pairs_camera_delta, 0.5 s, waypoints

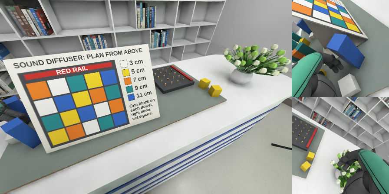R 468 -234 239, -1 76 66, -20 -64 74, 63, tips 15 8 125, 24 86 126, 6 85 125, -10 40 66, -21 39 59. L -471 114 359, 1 75 66, -88 31 -35, 62, tips 15 -8 124, 24 -86 126, 7 -86 125, -10 -40 66, -22 -39 59. Base. Head 0 22. Camera 386, 0 -75 -66

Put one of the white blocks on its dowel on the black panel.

R: position x=+0 y=+1 z=+1 rotation rx=+0.0 ry=-0.1 rz=+0.2 grip=+1 thumb thumb_x=+0 thumb_y=+0 thumb_z=+0 index index_x=+0 index_y=+0 index_z=+0 middle middle_x=+0 middle_y=+0 middle_z=+0 ring ring_x=+0 ring_y=+0 ring_z=-1 little little_x=+1 little_y=+0 little_z=-1 | L: position x=-2 y=+16 z=+15 rotation rx=+0.0 ry=-0.1 rz=+0.0 grip=-27 thumb thumb_x=+0 thumb_y=-12 thumb_z=+0 index index_x=+0 index_y=+12 index_z=+0 middle middle_x=-1 middle_y=+12 middle_z=+0 ring ring_x=+0 ring_y=+0 ring_z=+0 little little_x=+0 little_y=+0 little_z=+0 | base forward=+0 left=+0 turn_left=+0.0
